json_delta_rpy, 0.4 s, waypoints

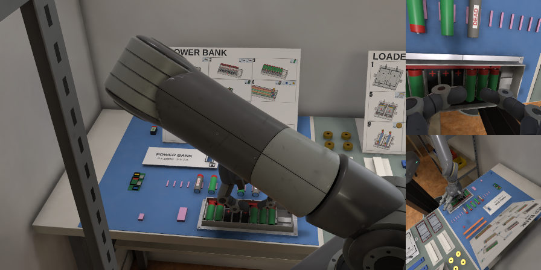R 474 -134 39, -16 -16 -97, -68 -69 22, 19, tips 0 -22 158, 30 121 160, 0 20 160, -30 121 160. Base. Camera -150 449 860, 67 -47 -57, -60 -79 -5

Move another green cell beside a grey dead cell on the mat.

{"arm": {"position": {"x": 43.9, "y": -11.9, "z": 14.3}, "rotation": {"roll": 3.0, "pitch": -3.0, "yaw": 30.1}, "grip": 0.46, "thumb": {"thumb_x": 0.0, "thumb_y": -27.6, "thumb_z": 18.5}, "index": {"index_x": 0.0, "index_y": 3.1, "index_z": -2.7}, "middle": {"middle_x": 0.0, "middle_y": 25.3, "middle_z": 17.0}, "ring": {"ring_x": 0.0, "ring_y": 2.8, "ring_z": -2.7}}, "base": {"forward": -0.5, "left": 0.0, "turn_left": 0.0}}
